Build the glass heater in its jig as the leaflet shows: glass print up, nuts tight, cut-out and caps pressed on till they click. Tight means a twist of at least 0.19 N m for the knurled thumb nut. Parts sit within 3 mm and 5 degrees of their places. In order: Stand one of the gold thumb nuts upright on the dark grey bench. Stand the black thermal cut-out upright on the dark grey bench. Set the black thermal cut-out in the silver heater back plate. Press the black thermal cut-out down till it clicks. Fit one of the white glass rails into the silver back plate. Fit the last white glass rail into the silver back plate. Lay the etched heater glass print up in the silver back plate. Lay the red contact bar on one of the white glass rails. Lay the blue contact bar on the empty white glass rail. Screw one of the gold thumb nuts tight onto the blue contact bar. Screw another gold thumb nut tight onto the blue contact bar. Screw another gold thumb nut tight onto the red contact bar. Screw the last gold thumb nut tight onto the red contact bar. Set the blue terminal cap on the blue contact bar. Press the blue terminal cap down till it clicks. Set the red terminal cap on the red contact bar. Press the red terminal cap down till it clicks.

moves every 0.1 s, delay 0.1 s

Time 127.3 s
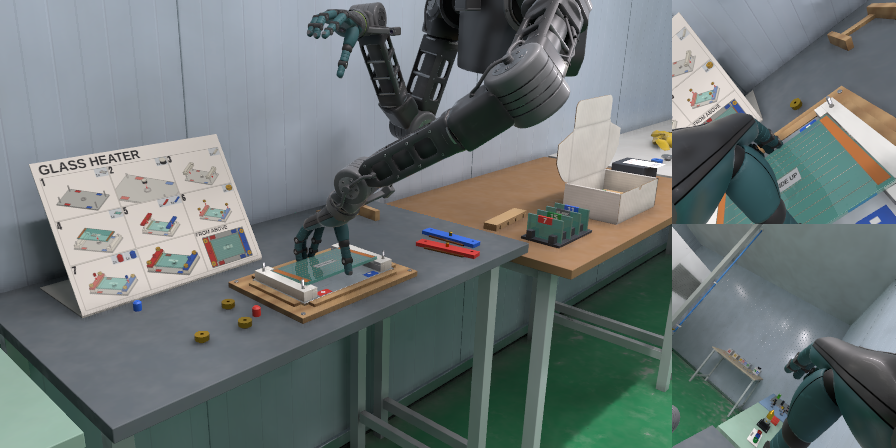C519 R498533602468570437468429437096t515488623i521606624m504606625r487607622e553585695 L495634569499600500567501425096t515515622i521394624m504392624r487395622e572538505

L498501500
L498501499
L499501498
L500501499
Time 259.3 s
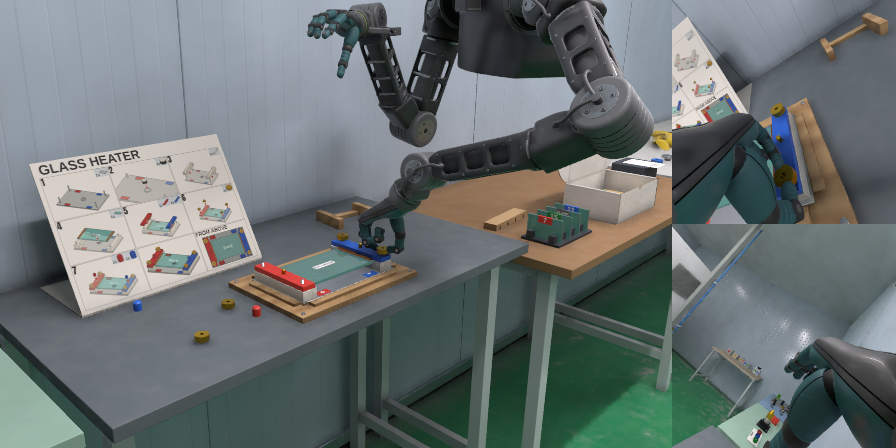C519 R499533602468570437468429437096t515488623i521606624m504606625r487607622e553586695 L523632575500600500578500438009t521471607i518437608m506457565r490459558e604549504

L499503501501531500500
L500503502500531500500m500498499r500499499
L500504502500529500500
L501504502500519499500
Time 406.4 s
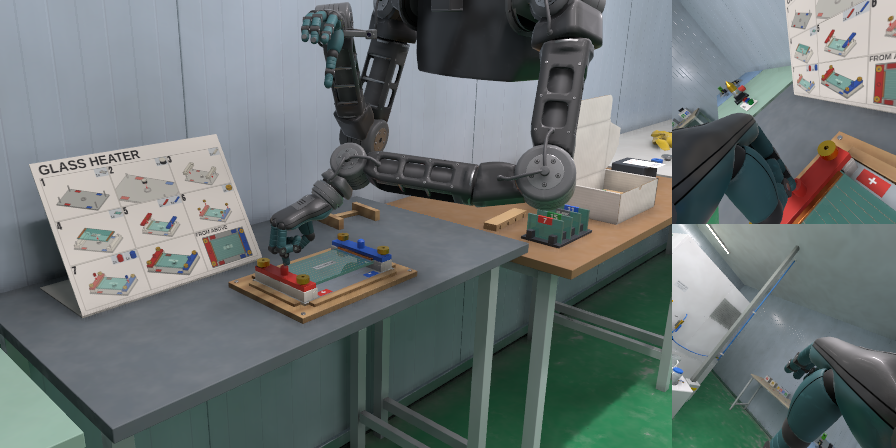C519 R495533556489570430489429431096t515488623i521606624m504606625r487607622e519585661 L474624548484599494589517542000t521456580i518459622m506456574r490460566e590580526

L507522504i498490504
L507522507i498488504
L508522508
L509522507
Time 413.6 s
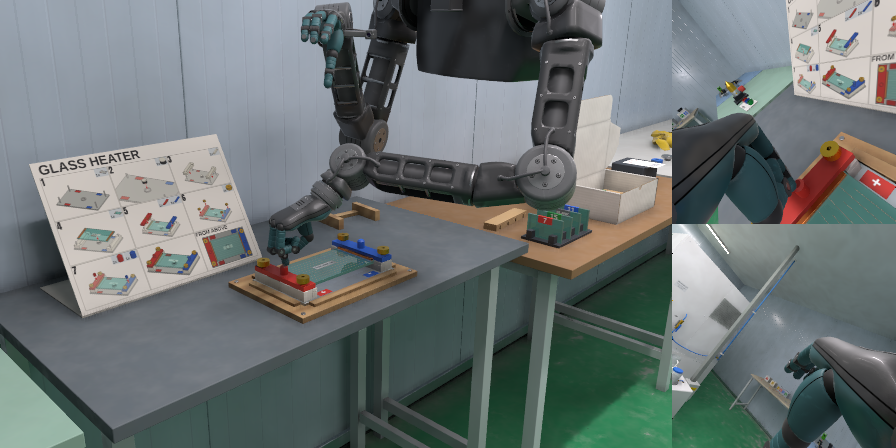C519 R495533556489570430489429430096t515488623i521606624m504606625r487607622e519586661 L474624547484599495589517541000t521456580i518459622m506456574r490460566e590579526

L508525509i497485505
L511525509i497484506
L512526507i497483506
Li497483505
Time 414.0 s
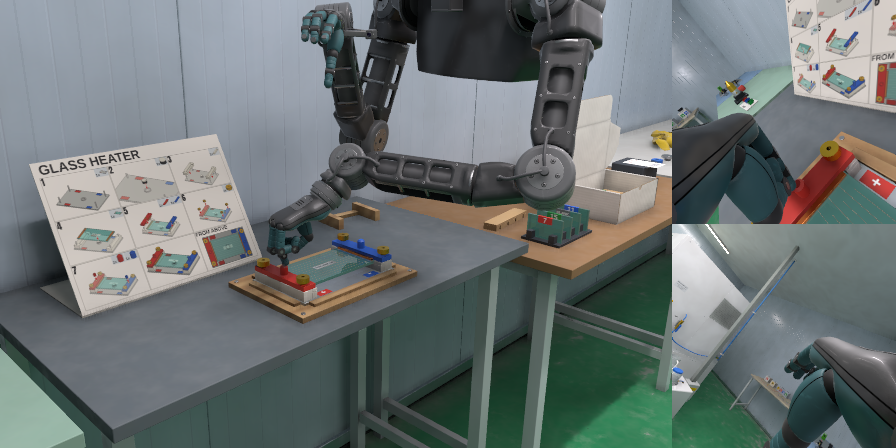C519 R495532556489570430489429431096t515488623i521606624m504606625r487607622e519586661 L474624548484599494589517542000t521456580i518458622m506456574r490460566e589580526

Li497483505
hold
hold
L506518503i497483505
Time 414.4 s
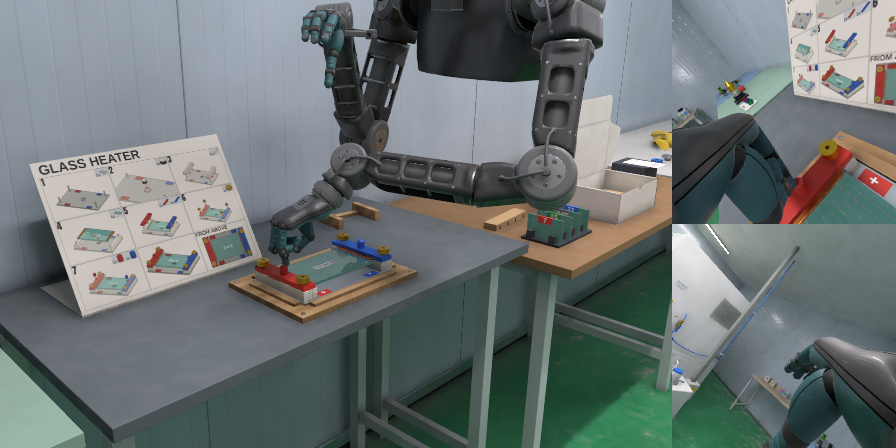C519 R495532556489570430489429431096t515488623i521606624m504606625r487607622e519586661 L475624548484598494589517541000t521456580i518457623m506456574r490460566e590580526

L505509503i497481505
L503501502i497481504
L501495501e496497496
L499490500
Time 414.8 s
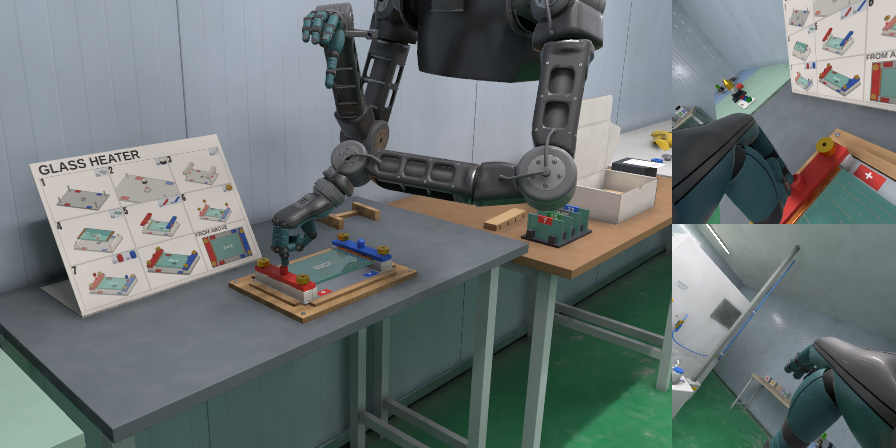C519 R495533557489571430489429430096t515488623i521606624m504606625r487607622e519586661 L476624549487599495590514542000t521456580i516443627m506456574r490460566e589580526

L499488500i501505499
L500493501i501509498
Li501509498
L500500500
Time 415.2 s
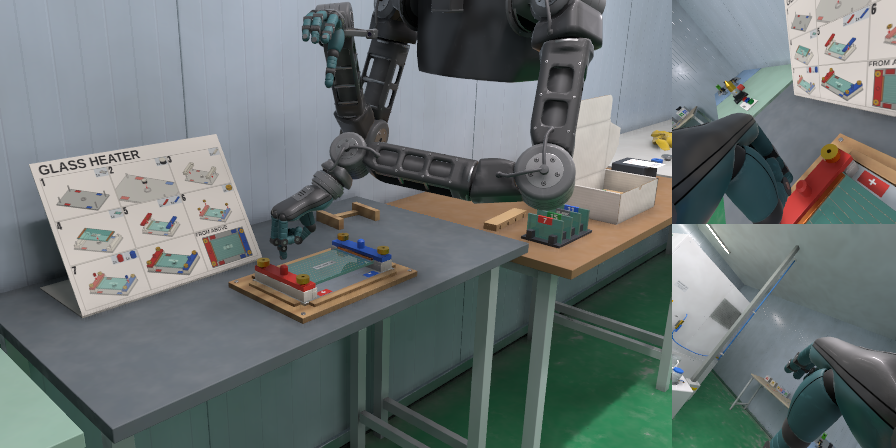C519 R495532557489570430489429430096t515488623i521606624m504606625r487607622e519586661 L476620549487599494590514542000t521456580i517449626m506456574r490460566e589579525

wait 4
L500501501
hold
hold
hold
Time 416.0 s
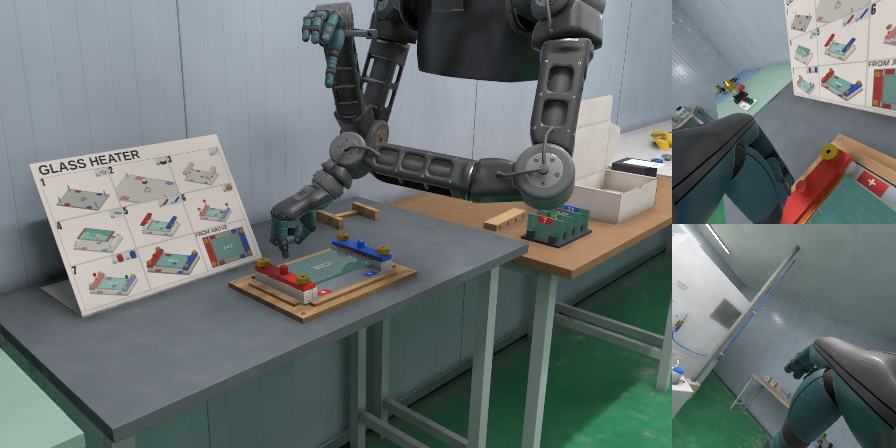C519 R495533556489571430489429430096t515488623i521606624m504606625r487607622e519586661 L476620549487599494590514542000t521456580i517452625m506456574r490460566e589579525

Lt499500502i500497501m500500501
Lt499502518i499483504m499499512
Lt496519538i501467504m499491532
Lt495542540i503454500m499462546
Lt495552524i504464498m501441537
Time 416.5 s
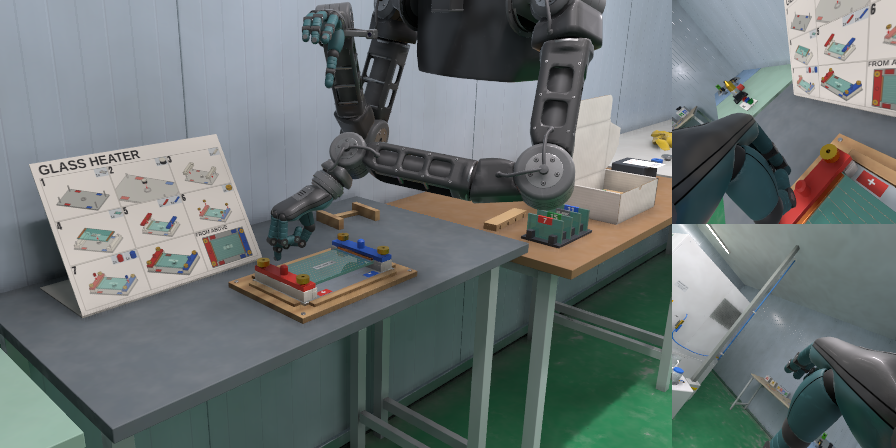C519 R495533556489571430489429430096t515488623i521606624m504606625r487607622e519586661 L476620549487599494590514542008t519464609i517429629m505453598r490460566e589579525

Li503477496m501456518
Li504487497m501472502
Lt500507499m500489499
Li503493498m500493499
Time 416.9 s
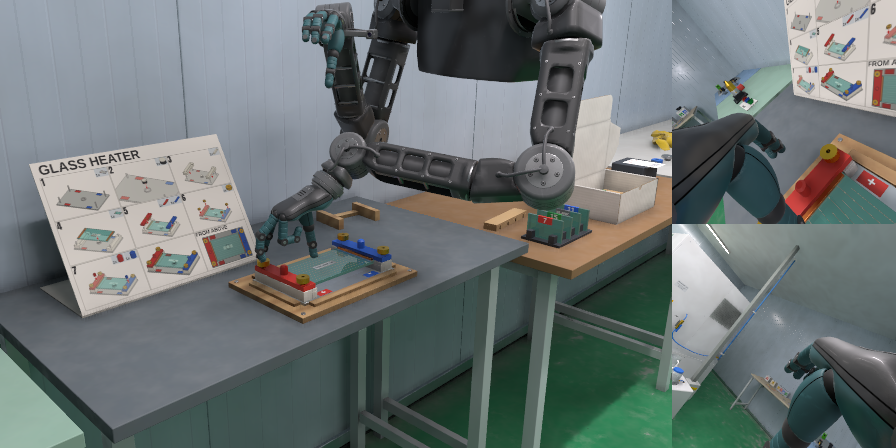C519 R495533556489571430489429430096t515488623i521606624m504606625r487607622e519586661 L476620549487599494590514542096t515510624i522398625m506396626r490460566e589579525

hold
Lt500501500
hold
hold
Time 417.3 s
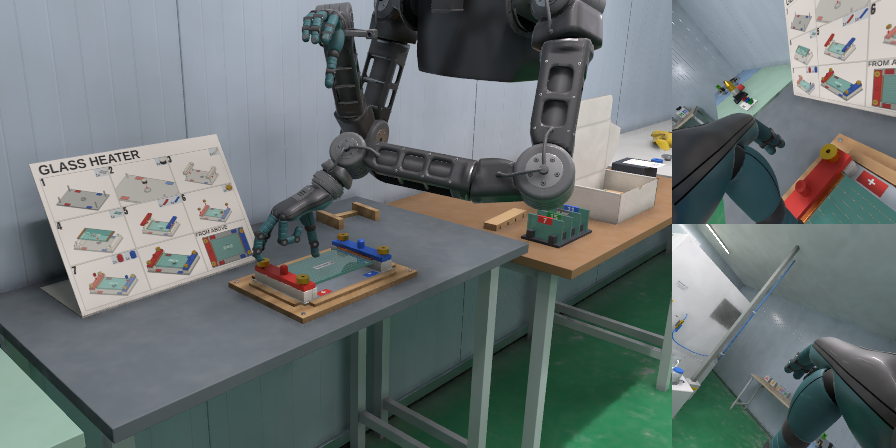C519 R495533556489571430489429430096t515488623i521606624m504606625r487607622e519586661 L476620549487599494590514542096t515513623i524394624m506394625r490460566e589579525

Lt500487502i500512501m500512500
Lt500488501
Lt500488501i500512500m500512500
Lt500490500i500511500m500512500
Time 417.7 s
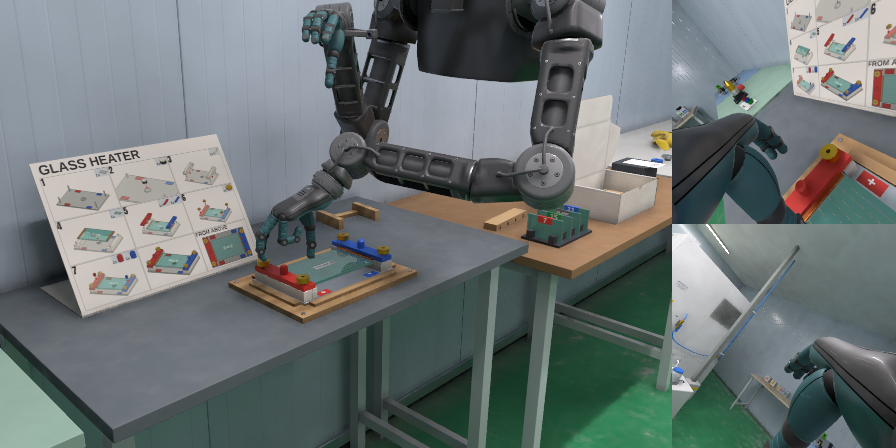C519 R495533556489571430489429430096t515488623i521606624m504606625r487607622e519586661 L476620549487599494590514542081t515501625i524406626m506405625r490460566e589579525

Lt500488500i500512500m500512500
Lt500489500i500512500m500512500
Lt500490500i500511500m500512500
Lt500490500i500512500m500512500
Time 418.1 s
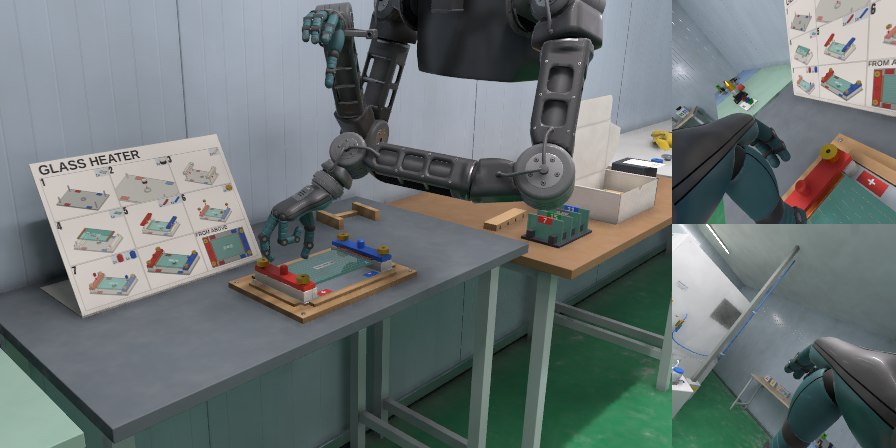C519 R495533556489571430489429430096t515488623i521606624m504606625r487607622e519586661 L476620549487599494590514542054t515488625i524420625m506419625r490460566e589579525

Lt500491500i500511500m500512500
Lt500490500i500506500m500505500
Lt500500499
Lt501489498i499507499m500506498r500500499
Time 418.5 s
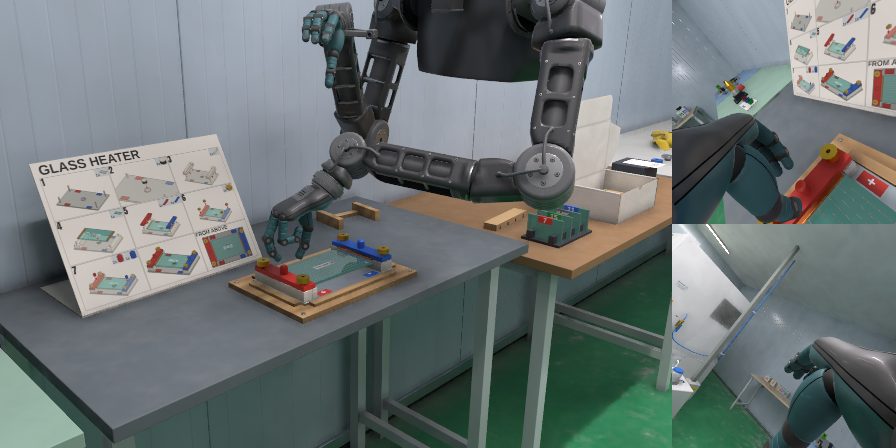C519 R495533556489571430489429430096t515488623i521606624m504606625r487607622e519586661 L476620549487599494590514542031t515477625i524432626m506431625r490460566e589579525

Lt500497500i500501500m500502500r501500500
Lt501490498i499505498m500505498r500500499
Lt499501501i500497500m500498501r500500501
hold
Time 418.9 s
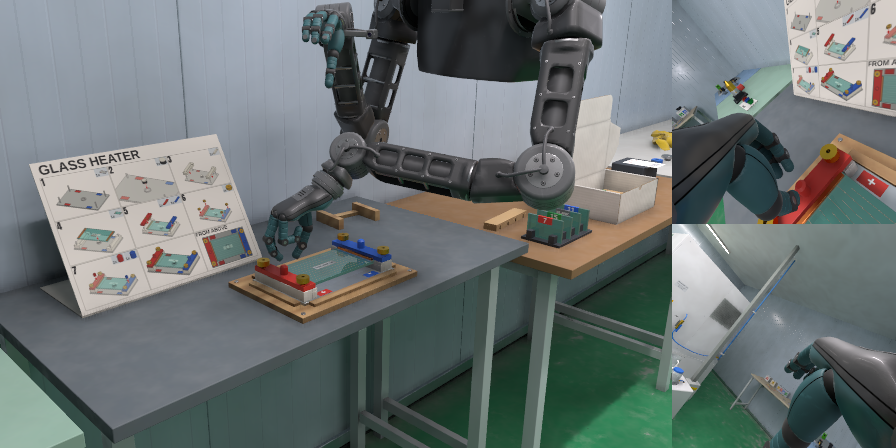C519 R495533556489571430489429430096t515488623i521606624m504606625r487607622e519586661 L476620549487599494590514542019t516470623i523436624m506435624r490460565e589579525

hold
hold
L497505500503500494500
L493509500506500488500
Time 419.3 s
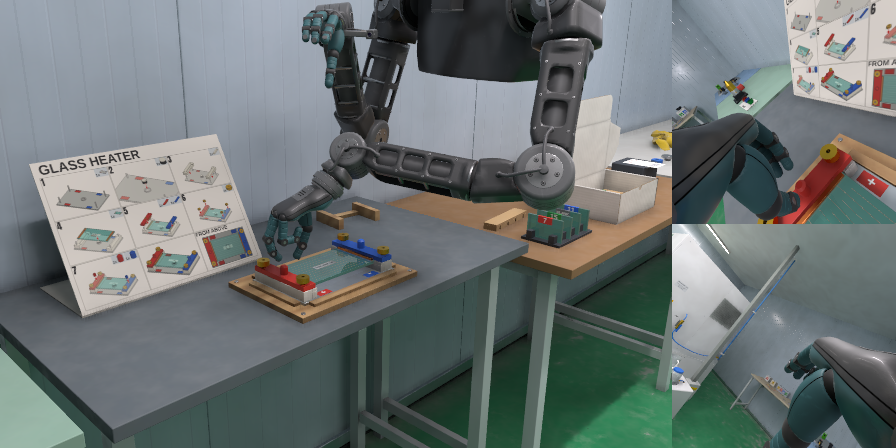C519 R495533556489571430489429430096t515488623i521606624m504606625r487607622e519586661 L476621549487599495590514542026t515473625i523433625m506433625r490460566e589579525

L493511500505500490500
L497512501502500495500
L501514501501500498500
L500511501
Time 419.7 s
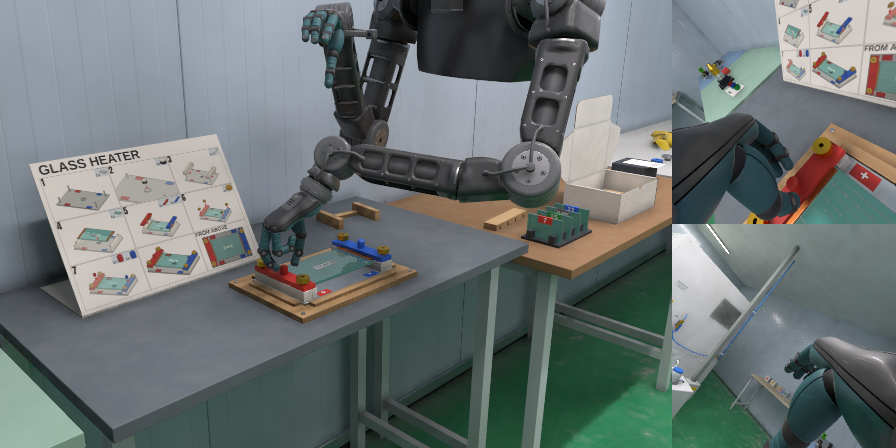C519 R495533556489571430489429430096t515488623i521606624m504606625r487607622e519586661 L474626550500600500591500542026t515473625i523433625m506433625r490460566e583578527

L499506500
hold
hold
hold
hold
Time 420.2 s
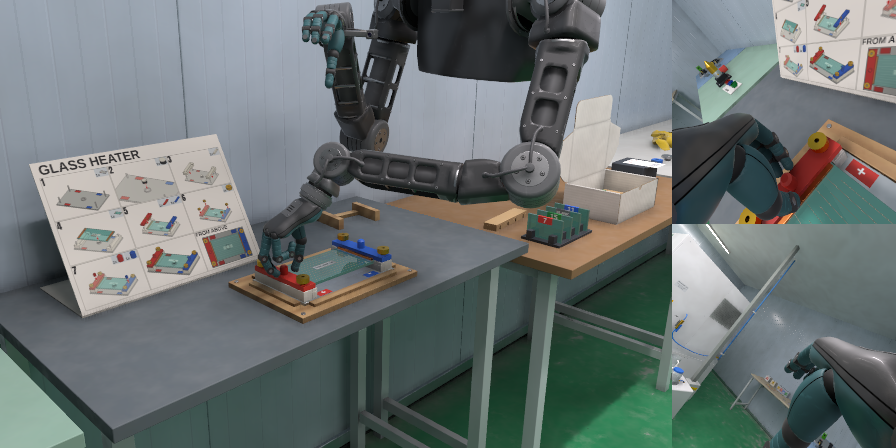C519 R495533556489571430489429430096t515488623i521606624m504606625r487607622e519586661 L474628550500600501591500542026t515473625i523433625m506433625r490460566e583579527

hold
Lt500494500i500504500m500505500
hold
Lt500494500i500504500m500505500
Lt500495500i500504500m500505500
Lt500495500i500504500m500505500
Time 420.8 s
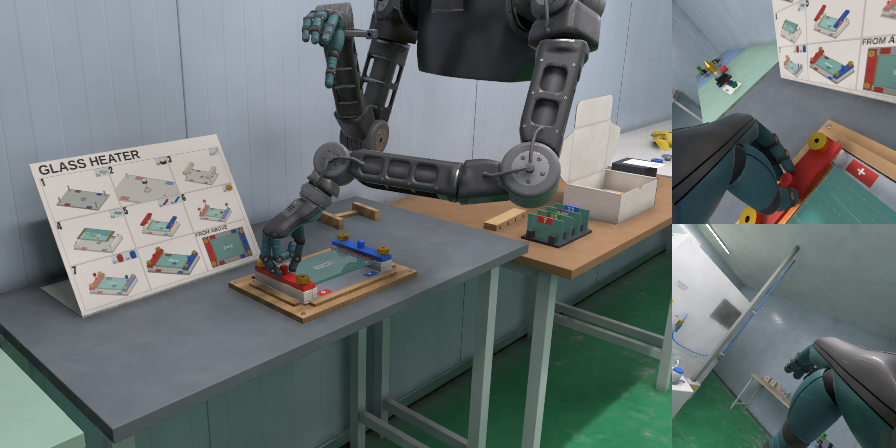C519 R495533556489571430489429430096t515488623i521606624m504606625r487607622e519586661 L474628550500600501591500542015t515467625i523437625m506438626r490460566e583579527

Lt500497500i500504500m500505500
Lt500500499i500505500m500506499
Lt500498499i500501500m500501499
Lt501494498m500501499r500500499
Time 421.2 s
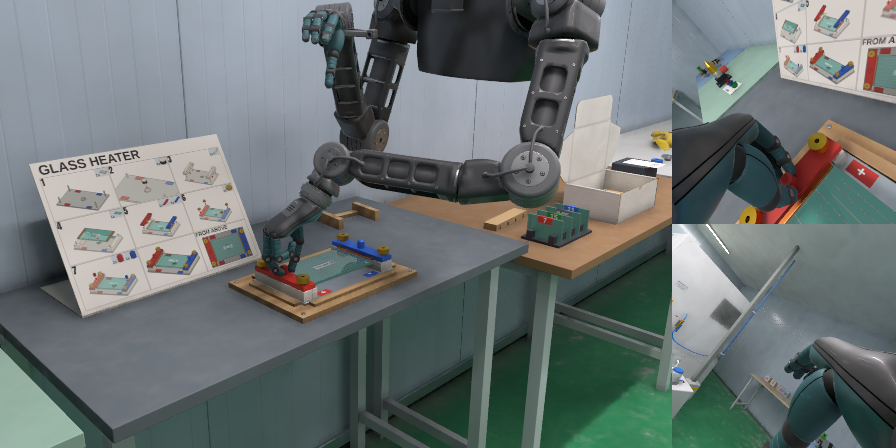C519 R495533556489570430489429430096t515488623i521606624m504606625r487607622e519586661 L474628550499600501591500542010t515467625i524440626m506443626r490460566e583579527

Lr500500497
Li500501499
Lt500495499
hold
hold
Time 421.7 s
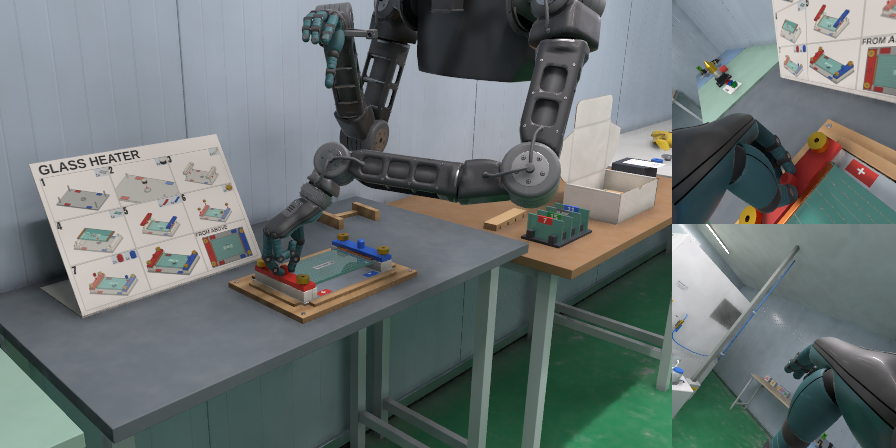C519 R495533557489571430489429430096t515488623i521606624m504606625r487607622e519586661 L474628550500600501591500542009t515465625i524439625m506442625r490460563e583579527

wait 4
L499498500
L499496500
L499495499
L499495499
hold
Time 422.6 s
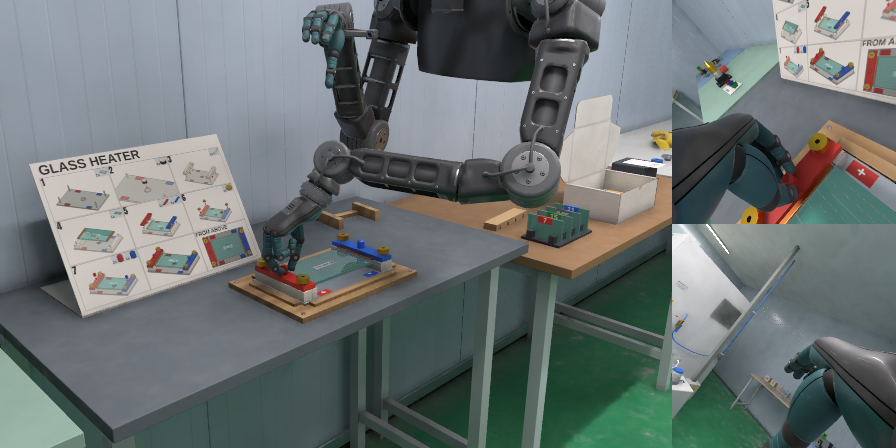C519 R495533557489571430489429430096t515488623i521606624m504606625r487607622e519586661 L474627550500600501591500542009t515465625i524439625m506442626r490460563e583579527

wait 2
Lt501498500m500501500
Lt500499500i500499500m500499500
Lt500502500i500498500m500497500
Lt500504499i500495500m500495500
Lt500508499i500492500m500491500r500500501
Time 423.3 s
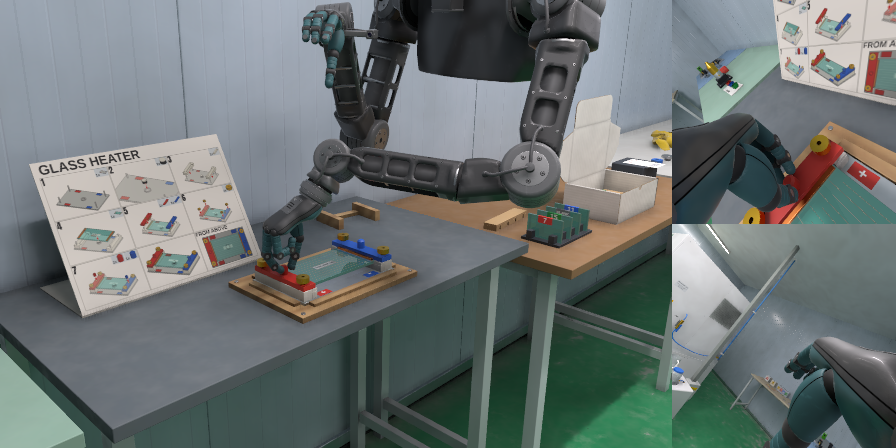C519 R495533556489570430489429430096t515488623i521606624m504606625r487607622e519586661 L474626550499600501591500542012t515467625i524439625m506441625r490460563e583578527

Li500496500
Lt500504500i500498500r500500502
hold
L500496500
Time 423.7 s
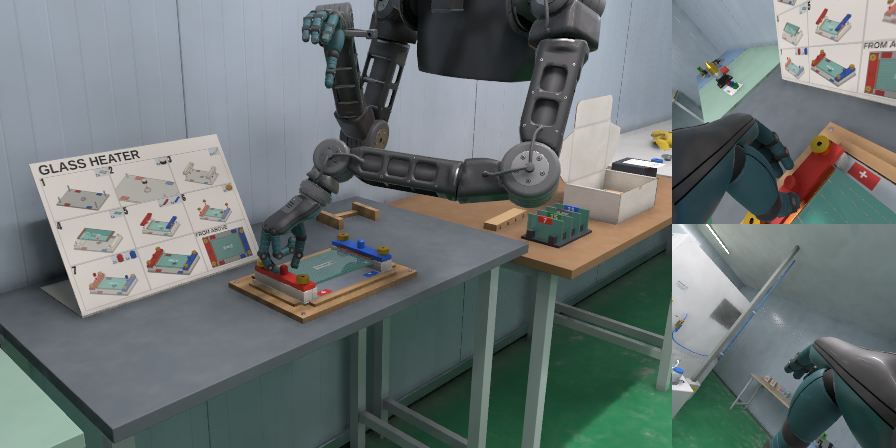C519 R495533556489571430489429430096t515488623i521606624m504606625r487607622e519586661 L474626549499600501591500542027t514474624i524433625m506433626r490460565e583578527

L500489500
L505482505500505500500
L515479514500512500500
L527482525500521500500e518494481
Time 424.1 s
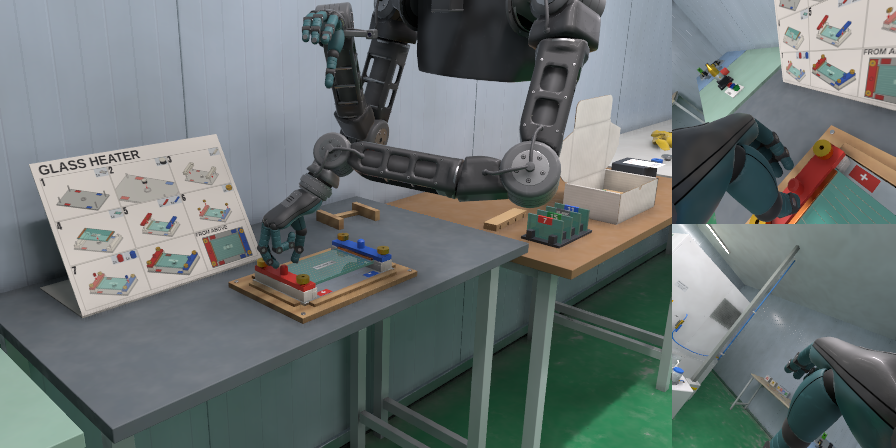C519 R495533557489571430489429430096t515488623i521606624m504606625r487607622e519586661 L474622550499600501592500540027t514474624i524433625m506432626r490460566e583578526

L536488535500531500500
L541494540500539500500
L543498542500545500500
L543501541501546499500
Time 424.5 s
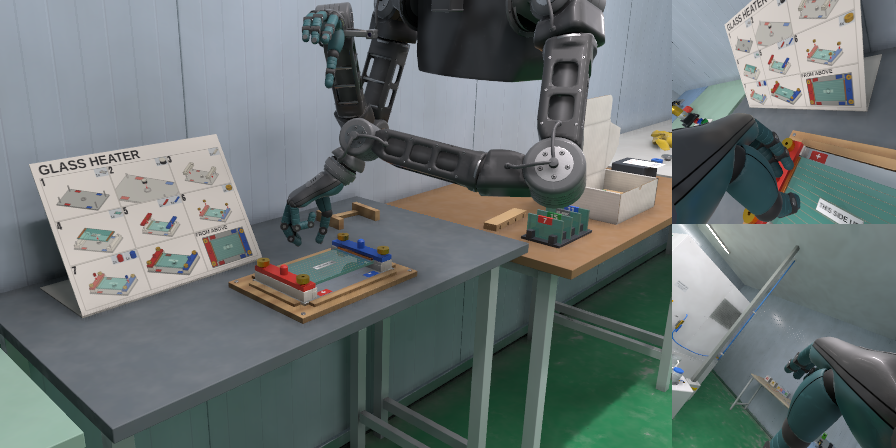C519 R495533556489570430489429430096t515488623i521606624m504606625r487607622e519586661 L488617563499600500600501501027t514474624i524433625m506432626r490460566e592575517

L542502540501544499500
L538503537501537499500
L533506533501529500500
L525508525501519500500
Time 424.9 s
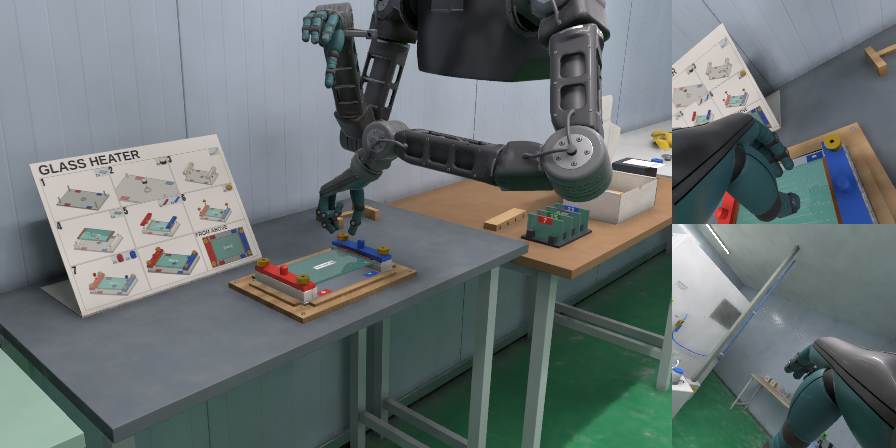C519 R495533556489570430489429430096t515488623i521606624m504606625r487607622e519586661 L505617579500600500583500445027t514474624i524433625m506432626r490460566e596569508

L516509515500511500500
L508507508500506499500
hold
hold
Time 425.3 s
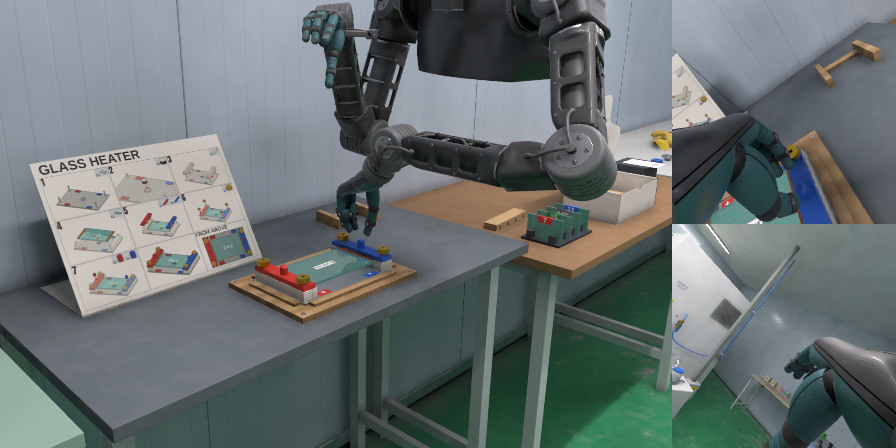C519 R495533557489571430489429430096t515488623i521606624m504606625r487607622e519586661 L512621586500600500570500429027t514474624i524433625m506432626r490460566e596569508

hold
L500506500
L501510500500500501500
L501513500
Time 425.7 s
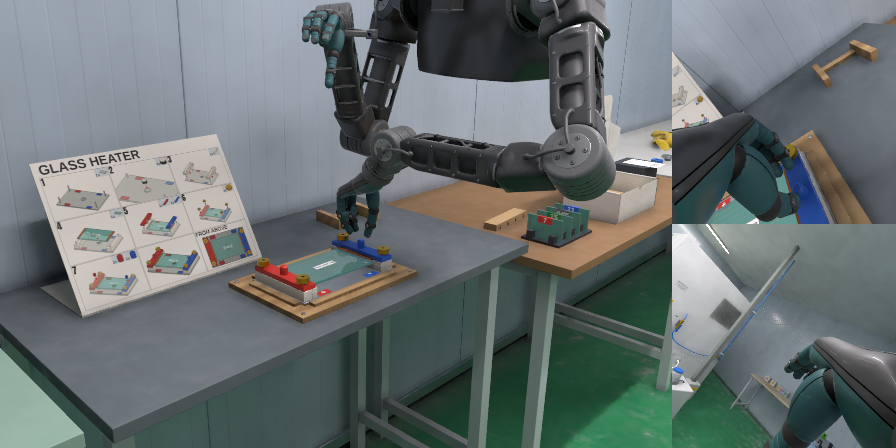C519 R495533556489570430489429430096t515488623i521606624m504606625r487607622e519586661 L512622586500600500570500429027t514474624i524433625m506432626r490460566e596569508

L501513500
L500512500
L500511500
L500507500
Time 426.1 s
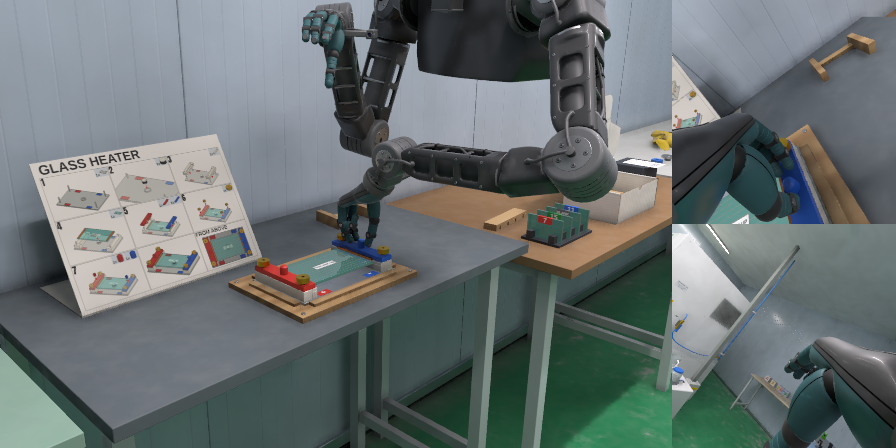C519 R495533557489571430489429430096t515488623i521606624m504606625r487607622e519586661 L512627586499600500570501429027t514474624i524433625m506432626r490460566e597570509

hold
Lt501499500
hold
Lt501494500i500504500m500505500
hold
Lt500494500i500504500m500506500
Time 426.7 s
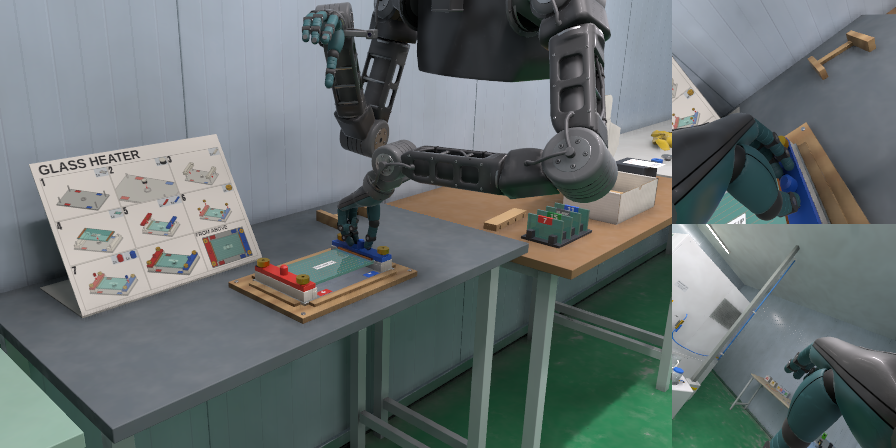C519 R495533556489570430489429430096t515488623i521606624m504606625r487607622e519586661 L512628586499600500570501429022t515472625i524435625m506435626r490460566e597570509

Lt500495500i500504500m500506500
Lt500495500i500504500m500505500
Lt500494499i500504500m500506499
Lt500499499i500505500m500506499
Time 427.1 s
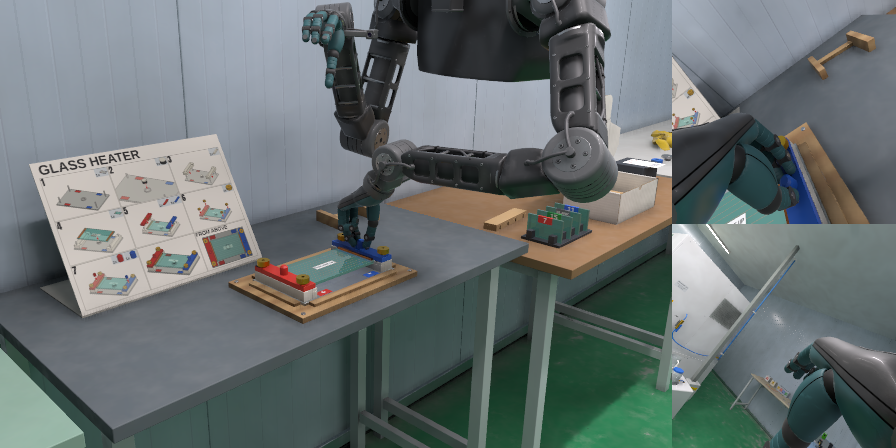C519 R495533556489570430489429430096t515488623i521606624m504606625r487607622e519586661 L513628586499600500570501429012t515468625i524440625m506442626r490460566e597570509

Li500505500m500505500
Li500505500m500499500
Li500505500
Lt500495499i499501499m500502499
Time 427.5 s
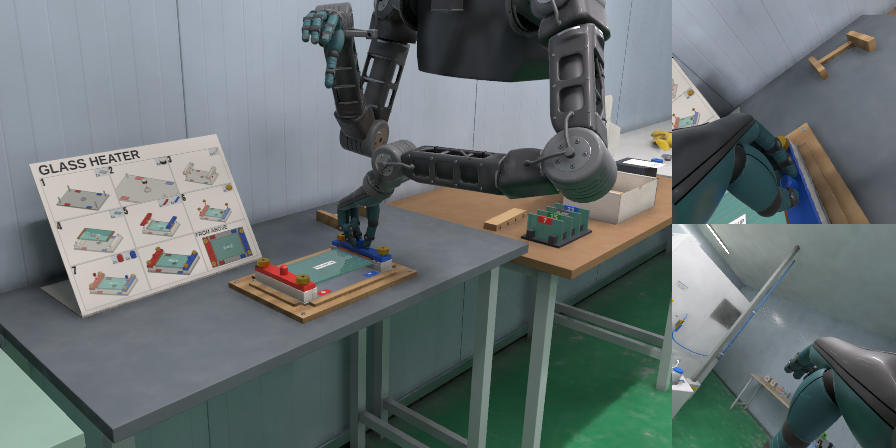C519 R495533557489571430489429430096t515488623i521606624m504606625r487607622e519586661 L512628586499600500570501429010t515469624i525445626m506443626r490460566e597570509

Li499500499r500500499
Lr500500498
Lt500496499
hold
hold
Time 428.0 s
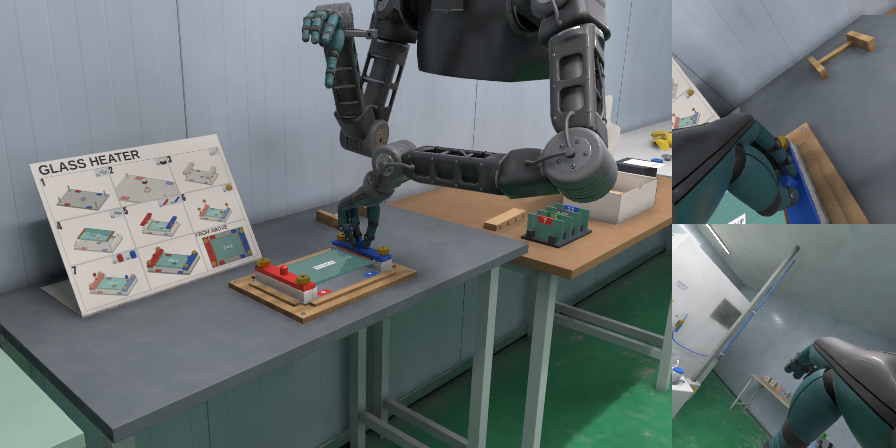C519 R495533557489571430489429430096t515488623i521606624m504606625r487607622e519586661 L512628586499600500570501429009t515468624i524443625m506444626r490460564e597570509

L500499500
L500497500r500499499
L500496500
L500496500
L500496500
hold
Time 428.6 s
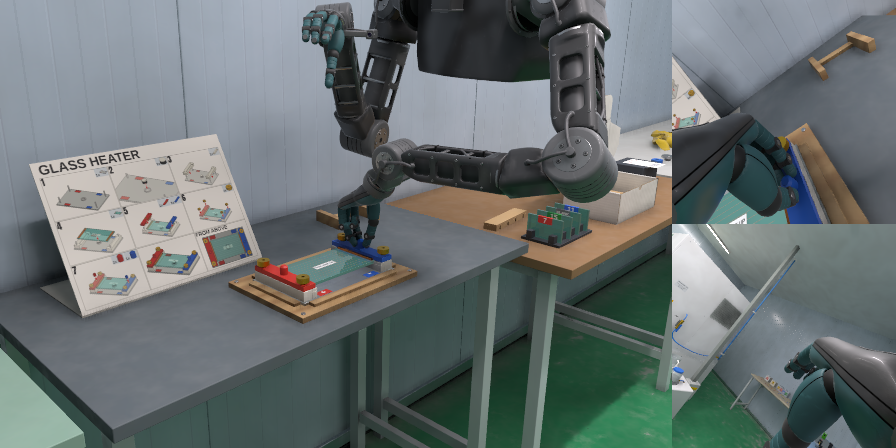C519 R495533557489571430489429430096t515488623i521606624m504606625r487607622e519586661 L513627586499600500570501429010t515468624i524443625m506444626r490459563e597570509

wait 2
Lt500498500i500501500m500502499
Lt500499500i500499500m500500501
Lt500502500i500498500m500498500
Lt500504500i500496500m500496500
Lt500511500i500488500m500485499r500500501
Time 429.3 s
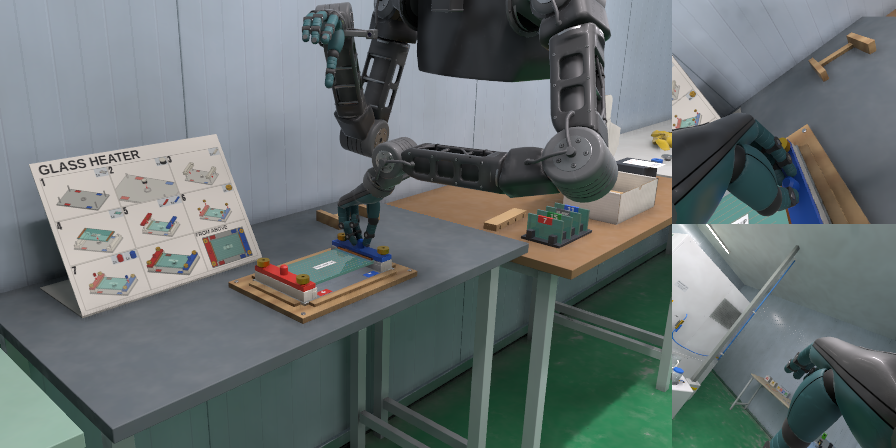C519 R495533556489570430489429430096t515488623i521606624m504606625r487607622e519586661 L513627586499600500570501429012t515469625i524442625m506443627r490459563e597570509

Lt500521500i500478500m500477499r500501502
Lt500524500i500473500m500473499
Lt500516499r500501502
hold
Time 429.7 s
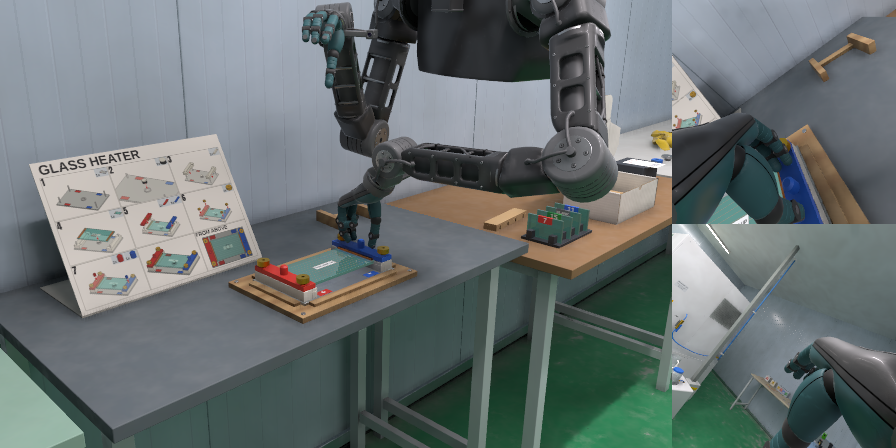C519 R495533556489571430489429430096t515488623i521606624m504606625r487607622e519586661 L513627586499600500570501429053t515489625i524420626m506420626r490460564e597570509

Lt500502500r500500501
Li500496499
Lt500503500
Li500495500
Li500495500
L499496500t500504500i500494500
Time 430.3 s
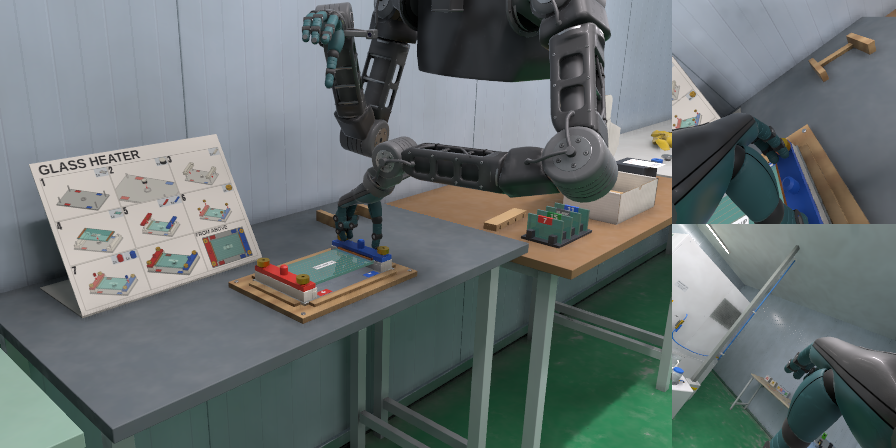C519 R495533556489571430489429430096t515488623i521606624m504606625r487607622e519586661 L513626586499600500570501429067t515494624i524413625m506411625r490460566e597570509

L499487500e497496495
L500473500t500504500i500494499e496493492
L503460499t500501500i500498500
L506452499t500499500i500502500
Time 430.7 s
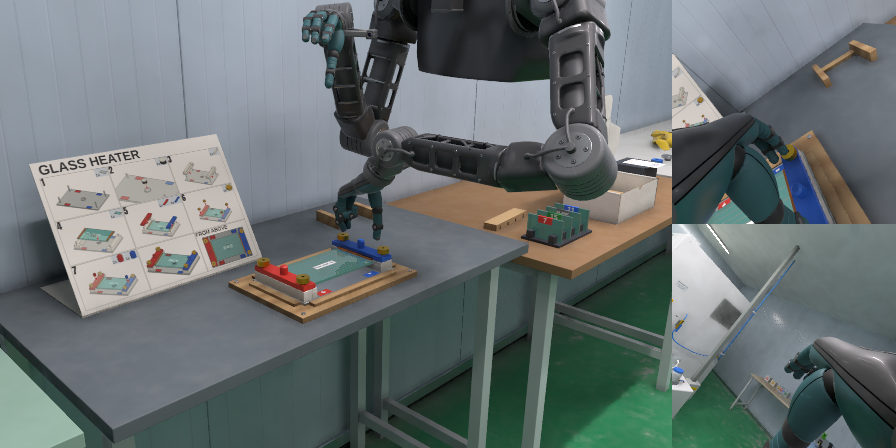C519 R495533556489571430489429430096t515488623i521606624m504606625r487607622e519586661 L513619586499600500570501429073t515498625i524407625m506411625r490460566e596568507

L510451498t500498500i500503500
L510459497i500503500
L508471498
L505484499
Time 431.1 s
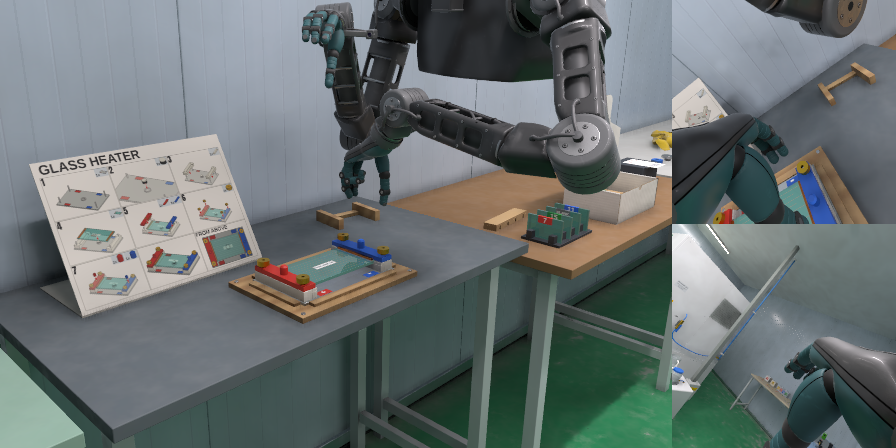C519 R495533556489570430489429430096t515488623i521606624m504606625r487607622e519586661 L516601585499600500570501429070t515496625i524410625m506411625r490460566e596564503

L502493500
hold
L500500500
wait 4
L501501500
hold
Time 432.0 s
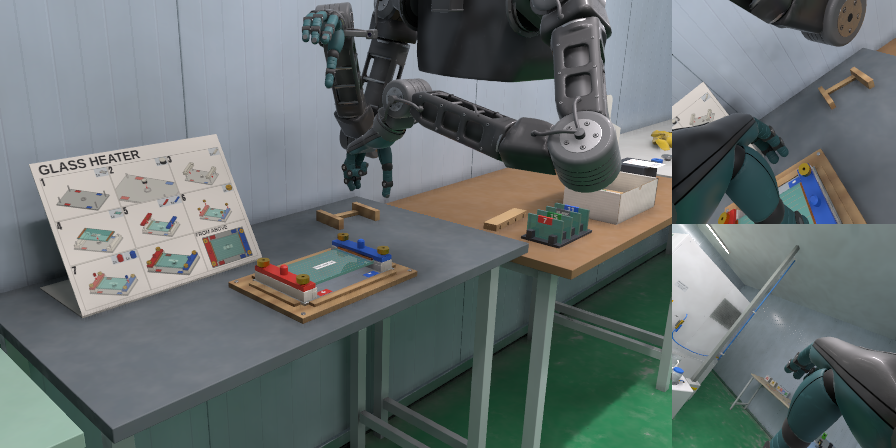C519 R495533556489571430489429430096t515488623i521606624m504606625r487607622e519586661 L517598585499600500570501429070t515496625i524411625m506411625r490460566e596563502

hold
hold
hold
hold
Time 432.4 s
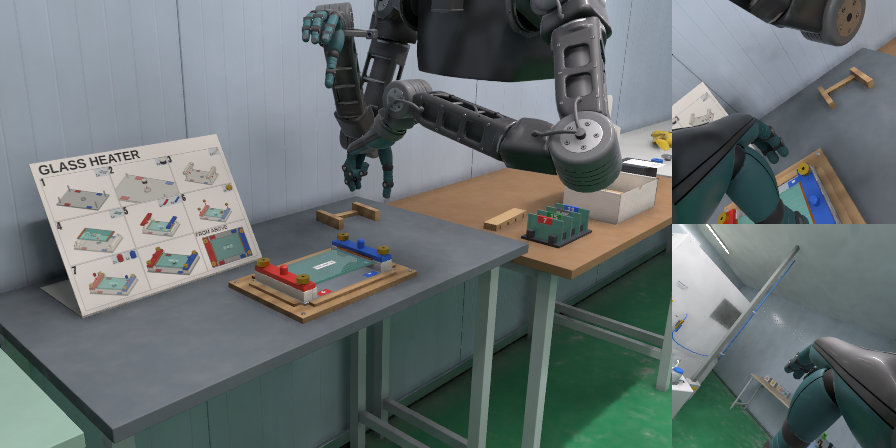C519 R495533556489571430489429430096t515488623i521606624m504606625r487607622e519586661 L518598585499600500570501429070t515496625i524411625m506411625r490460566e596563502

hold
hold
hold
hold
